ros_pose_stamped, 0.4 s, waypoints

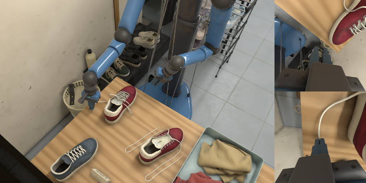R 669 -192 850, 18 4 -98, -28 96 -2, 2. L 360 46 921, 19 -43 -88, 47 -75 47, 13. Base. Camera 1162 424 2039, -50 -31 -81, -55 84 2
right_pose: {position: {x: 0.6693, y: -0.1922, z: 0.8501}, orientation: {x: -0.142, y: 0.986, z: 0.005, w: 0.090}}
right_gripper: {position: 0.0023}
left_pose: {position: {x: 0.3598, y: 0.0461, z: 0.9208}, orientation: {x: 0.934, y: 0.262, z: 0.036, w: 0.241}}
left_gripper: {position: 0.0127}
base: {forward: 0.0000, left: 0.0000, turn_left: 0.000}

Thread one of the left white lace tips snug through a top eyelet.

right_pose: {position: {x: 0.6435, y: -0.1881, z: 0.8867}, orientation: {x: -0.384, y: 0.913, z: -0.041, w: 0.134}}
right_gripper: {position: 0.0000}
left_pose: {position: {x: 0.3594, y: 0.0461, z: 0.9210}, orientation: {x: 0.934, y: 0.262, z: 0.036, w: 0.241}}
base: {forward: 0.0000, left: 0.0001, turn_left: 0.000}
